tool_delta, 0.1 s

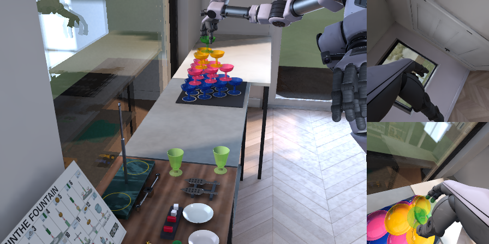R 114 479 1926, 0 100 0, -32 0 95, 69, tips 14 6 124, 24 90 125, 5 90 125, -12 42 56, -28 40 52. L 282 286 592, -1 81 -58, 59 48 65, 96, tips 15 12 123, 26 -105 124, 5 -106 125, -16 -106 122, -40 -102 103. Base. Camera 762, -1 44 90, 100 1 0

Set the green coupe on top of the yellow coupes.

R500500500500500500507t500494500i501505500m500504500r500500501l500500501 L500500500 B500500500
